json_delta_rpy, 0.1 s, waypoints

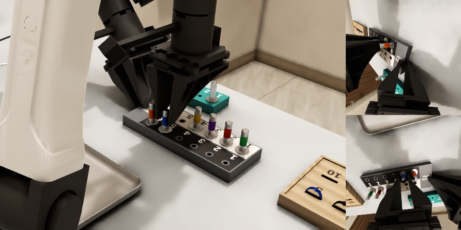R 349 -211 46, -1 0 -100, 0 100 0, 21. L 377 -133 22, -2 -69 -72, -3 72 -69, 15. Camera -74 -570 373, 67 55 -51, 66 -75 6

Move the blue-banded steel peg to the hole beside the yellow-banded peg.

{"right": {"position": {"x": 0.0, "y": -0.1, "z": 0.0}, "rotation": {"roll": 0.3, "pitch": -0.4, "yaw": 0.2}, "grip": 0.05}, "left": {"position": {"x": -0.5, "y": 0.8, "z": 0.1}, "rotation": {"roll": 0.4, "pitch": 0.0, "yaw": 0.1}, "grip": 0.18}}
